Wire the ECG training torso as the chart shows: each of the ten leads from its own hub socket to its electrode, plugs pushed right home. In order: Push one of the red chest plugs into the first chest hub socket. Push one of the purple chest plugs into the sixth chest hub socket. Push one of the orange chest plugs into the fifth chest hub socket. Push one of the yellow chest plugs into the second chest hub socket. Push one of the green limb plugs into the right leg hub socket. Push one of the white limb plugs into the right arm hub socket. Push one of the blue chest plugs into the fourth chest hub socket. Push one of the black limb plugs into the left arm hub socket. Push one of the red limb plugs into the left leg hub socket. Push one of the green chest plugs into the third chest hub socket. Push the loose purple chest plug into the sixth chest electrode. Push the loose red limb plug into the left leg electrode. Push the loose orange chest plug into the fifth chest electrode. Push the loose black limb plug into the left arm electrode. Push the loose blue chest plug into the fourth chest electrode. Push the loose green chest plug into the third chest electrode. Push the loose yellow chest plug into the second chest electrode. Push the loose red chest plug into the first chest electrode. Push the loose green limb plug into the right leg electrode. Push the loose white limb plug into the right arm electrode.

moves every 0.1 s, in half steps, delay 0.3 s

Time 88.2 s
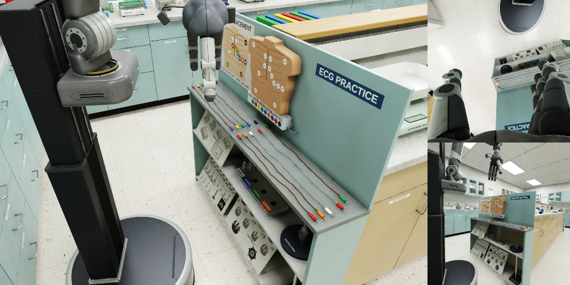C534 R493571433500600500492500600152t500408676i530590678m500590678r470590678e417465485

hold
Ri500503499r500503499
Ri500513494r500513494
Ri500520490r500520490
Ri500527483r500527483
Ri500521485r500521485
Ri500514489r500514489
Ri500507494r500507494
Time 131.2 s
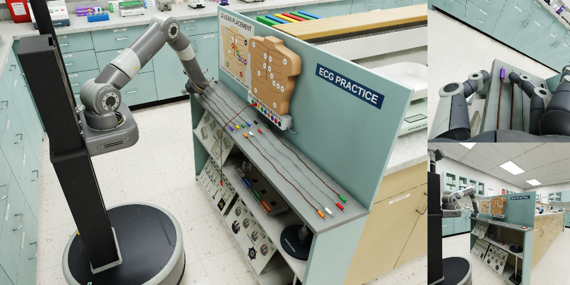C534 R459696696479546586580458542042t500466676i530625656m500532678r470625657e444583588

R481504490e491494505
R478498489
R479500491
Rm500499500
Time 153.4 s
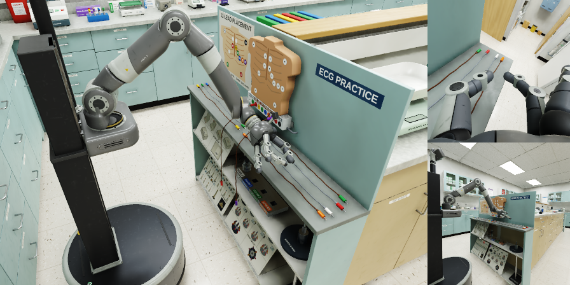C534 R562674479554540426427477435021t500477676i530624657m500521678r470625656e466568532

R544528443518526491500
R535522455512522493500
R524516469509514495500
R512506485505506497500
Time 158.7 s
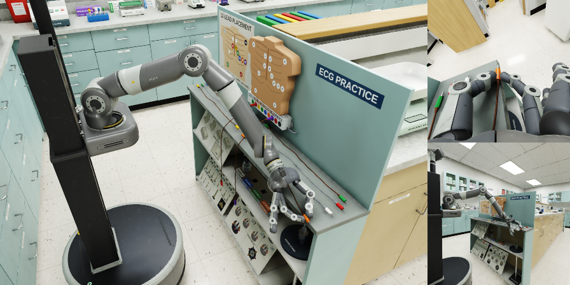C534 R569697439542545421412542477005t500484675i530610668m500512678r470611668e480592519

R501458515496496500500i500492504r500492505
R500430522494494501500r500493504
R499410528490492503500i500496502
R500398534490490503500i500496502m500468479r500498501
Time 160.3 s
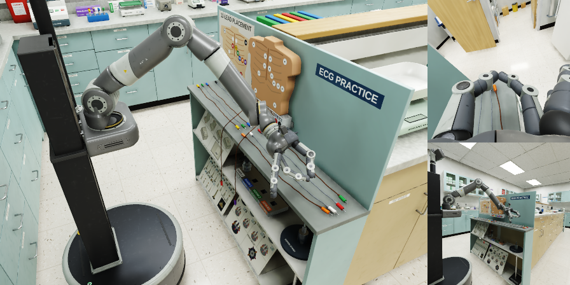C534 R570664451550539423414532460000t500486676i530620660m500508678r470621660e467568525

R514542527491482530500
R515546528491482530500
R518550529490482528500
R517548527491482525500
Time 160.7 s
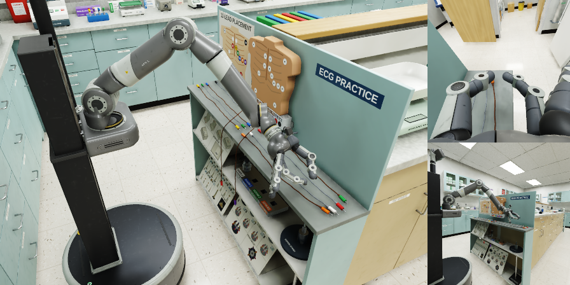C534 R572672456551543425415514450018t500478676i530625657m500520678r470625657e469572526

R513536520492486520500
R507524512496490514500
R504512507
hold
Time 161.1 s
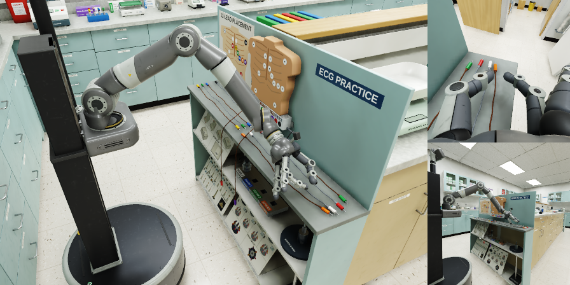C534 R575682462551547428421493439020t500477676i530625657m500520678r470625657e473578526

R500500500500500500500
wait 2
R508506485m500499500
R519514467t500504499i500498501m500493498r500499501
R530524446t500502500i500500499m500499500r500500499
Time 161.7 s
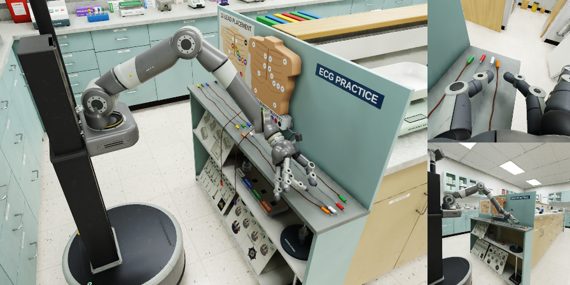C534 R576683462551548429422491438020t500477676i530625657m500520678r470625657e473579526

R536528436500498500500t500505499i500498501m500493498r500499501
R531530443t500499500i500502499m500502501r500501499
R523530458501498497500t500499501r500504496
R514528479r500503497
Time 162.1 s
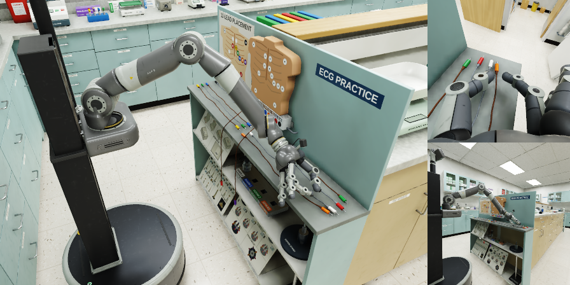C534 R581687454551548429422490438015t500479675i530623658m500517677r470623659e478586520

R503526494r500503497
R490516498502506499500
R480506497504516500500
R472500494505526497500
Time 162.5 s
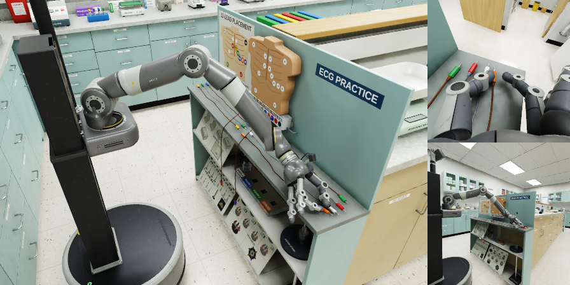C534 R585694446552548429423491437016t500479676i530625657m500518678r470622659e480594517

R464500492504532495500
R462500493502534499500
R462500493500534500500
R465502494500532500500
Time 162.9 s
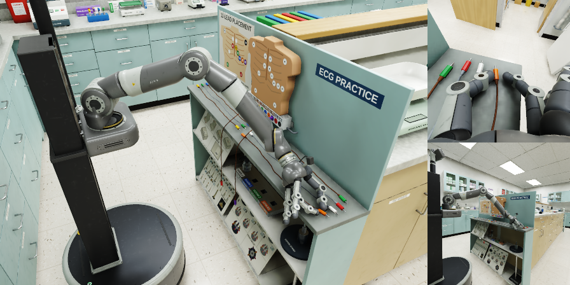C534 R580695445542550424414494449017t500479676i530625657m500519678r470622659e481594517

R472502494500526500500
R482502496503514492500
R492504497506504481500
R492504497507502471500
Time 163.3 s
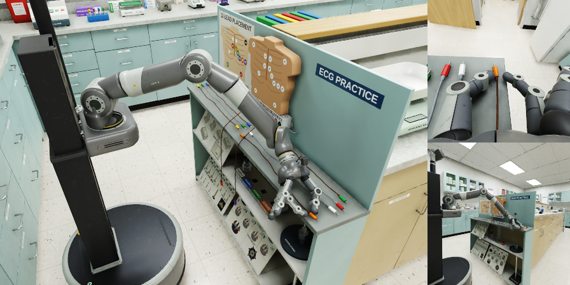C534 R572695443523550417405496471017t500479676i530625657m500519678r470622659e482597517

R492504497509500466500t500500499
R492504497509500466500e494482519
R492504497509500466500
R492506497508500469500
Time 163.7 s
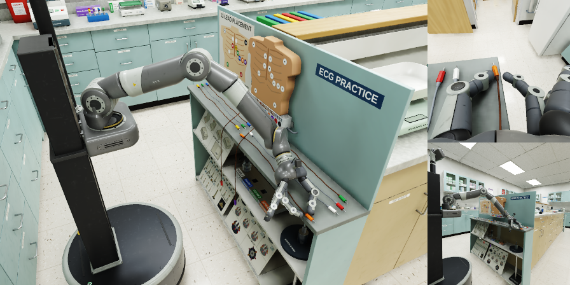C534 R569696442530549419405517475017t500479676i530625657m500519678r470622659e481594520

R493504499507500474500
R496502500504500486500
hold
R500500500500500500500
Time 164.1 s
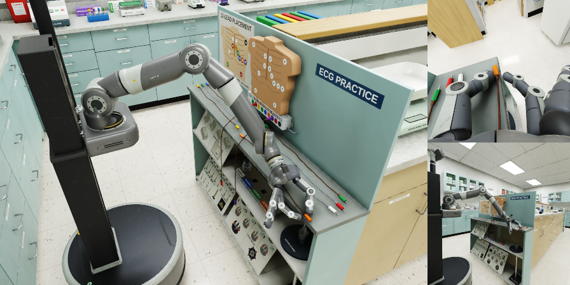C534 R568697442541546421411539477017t500478675i530625657m500519678r470622659e480592525

hold
hold
R503500494500496500500
R506500490499492498500
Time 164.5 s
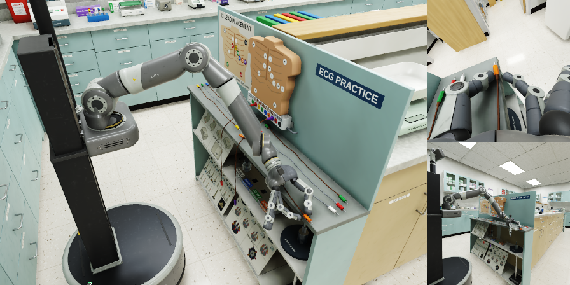C534 R568697442542546422412542477017t500478675i530625657m500519678r470622659e480592526

R502500487499492498500
R501500488500492500500
R498498492498494501500
R498500496
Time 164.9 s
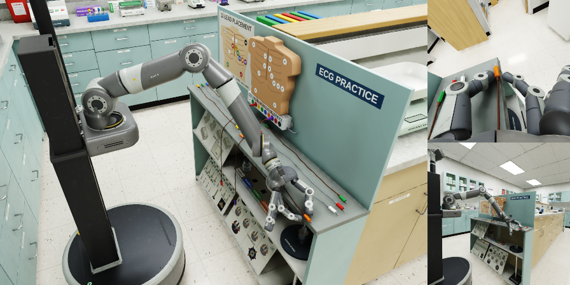C534 R569698440546545423413543474017t500479675i530625657m500519678r470622659e480592525

hold
hold
hold
hold
